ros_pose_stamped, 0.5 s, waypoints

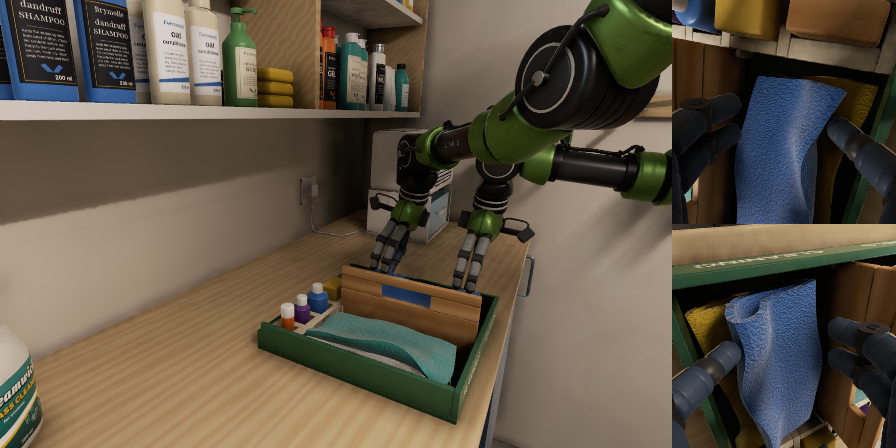R 376 -158 87, 10 44 -89, 1 90 45, 60, tips 0 -39 145, 12 38 146, -12 38 146. L 536 -166 86, 19 44 -88, 3 -90 -44, 60, tips 0 39 145, 12 -37 147, -12 -37 147. Base. Camera 292 553 386, 43 -86 -27, -89 -45 2
right_pose: {position: {x: 0.3756, y: -0.1576, z: 0.0866}, orientation: {x: 0.015, y: 0.972, z: 0.228, w: 0.048}}
right_gripper: {position: 0.0599}
right_thumb: {thumb_x: 0.0000, thumb_y: -0.0392, thumb_z: 0.1454}
right_index: {index_x: 0.0115, index_y: 0.0377, index_z: 0.1464}
right_middle: {middle_x: -0.0115, middle_y: 0.0380, middle_z: 0.1465}
left_pose: {position: {x: 0.5357, y: -0.1658, z: 0.0865}, orientation: {x: -0.969, y: 0.006, z: -0.098, w: 0.229}}
left_gripper: {position: 0.0598}
left_thumb: {thumb_x: 0.0000, thumb_y: 0.0394, thumb_z: 0.1455}
left_index: {index_x: 0.0115, index_y: -0.0375, index_z: 0.1469}
left_middle: {middle_x: -0.0115, middle_y: -0.0374, middle_z: 0.1468}
base: {forward: 0.0000, left: 0.0000, turn_left: 0.000}

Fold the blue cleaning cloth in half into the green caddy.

right_pose: {position: {x: 0.3754, y: -0.1641, z: 0.1416}, orientation: {x: 0.012, y: 0.976, z: 0.206, w: 0.073}}
right_gripper: {position: 0.0601}
right_thumb: {thumb_x: 0.0000, thumb_y: -0.0397, thumb_z: 0.1454}
right_index: {index_x: 0.0115, index_y: 0.0379, index_z: 0.1462}
right_middle: {middle_x: -0.0115, middle_y: 0.0382, middle_z: 0.1462}
left_pose: {position: {x: 0.5358, y: -0.1716, z: 0.1417}, orientation: {x: -0.973, y: 0.008, z: -0.101, w: 0.207}}
left_gripper: {position: 0.0604}
left_thumb: {thumb_x: 0.0000, thumb_y: 0.0393, thumb_z: 0.1455}
left_index: {index_x: 0.0115, index_y: -0.0378, index_z: 0.1469}
left_middle: {middle_x: -0.0115, middle_y: -0.0378, middle_z: 0.1469}
